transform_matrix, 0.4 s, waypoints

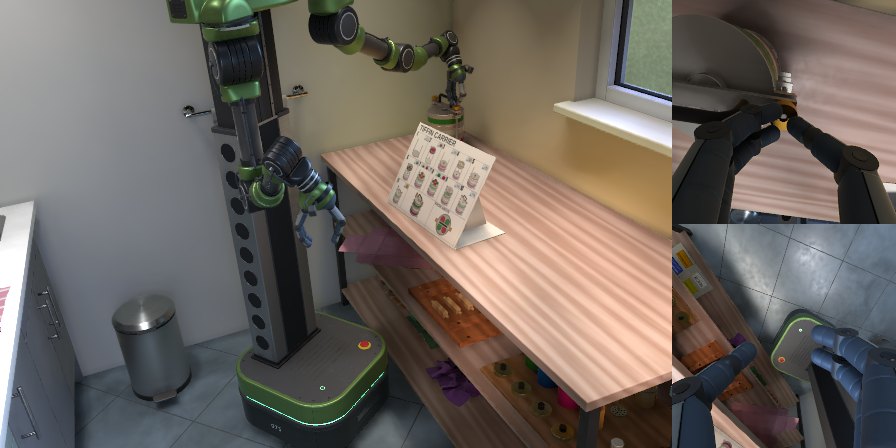R 395 -339 1010, -1 0 -100, -83 -56 1, 48, tips 0 -33 146, 12 32 146, -12 32 147. L 181 863 990, -1 1 -100, 88 -47 -1, 4, tips 0 11 145, 12 -10 148, -12 -10 148. Base. Camera 1293 -1418 1762, -55 70 -45, 81 58 -9
right matrix: 0.557 -0.831 -0.007 0.395 -0.831 -0.557 -0.004 -0.339 -0.001 0.008 -1.000 1.010; gripper: 0.048; thumb: 0.000 -0.033 0.146; index: 0.012 0.032 0.146; middle: -0.012 0.032 0.147
left matrix: 0.474 0.880 -0.010 0.181 0.880 -0.474 0.007 0.863 0.002 -0.012 -1.000 0.990; gripper: 0.004; thumb: 0.000 0.011 0.145; index: 0.012 -0.010 0.148; middle: -0.012 -0.010 0.148
base: 0.000 0.000 0.000

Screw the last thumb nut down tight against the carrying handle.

right matrix: 0.557 -0.831 -0.007 0.396 -0.831 -0.557 -0.005 -0.336 0.000 0.009 -1.000 1.011; gripper: 0.049; thumb: 0.000 -0.034 0.146; index: 0.012 0.032 0.147
left matrix: 0.027 1.000 0.000 0.183 1.000 -0.027 -0.004 0.864 -0.004 0.000 -1.000 0.994; gripper: 0.008; thumb: 0.000 0.012 0.146; index: 0.012 -0.012 0.146; middle: -0.012 -0.012 0.146
